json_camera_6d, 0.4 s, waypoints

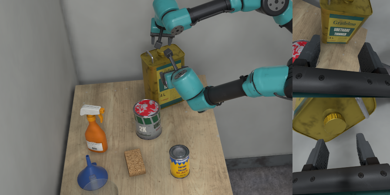R 61 -232 1735, -6 50 87, -100 -6 -3, 55. L 101 -87 1611, -18 -21 96, 95 -28 11, 75. Camera 1259, -8 -76 -65
{"right": {"position": [0.061, -0.232, 1.735], "rotation": [-0.034, 0.866, -0.499, -0.998, -0.060, -0.035], "gripper": 0.055}, "left": {"position": [0.101, -0.087, 1.611], "rotation": [-0.246, -0.936, -0.252, 0.953, -0.281, 0.113], "gripper": 0.075}}

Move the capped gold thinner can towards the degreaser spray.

{"right": {"position": [0.059, -0.240, 1.730], "rotation": [0.489, 0.849, -0.201, -0.855, 0.420, -0.306], "gripper": 0.055}, "left": {"position": [0.138, -0.053, 1.564], "rotation": [-0.285, -0.958, 0.011, 0.941, -0.278, 0.195], "gripper": 0.075}}
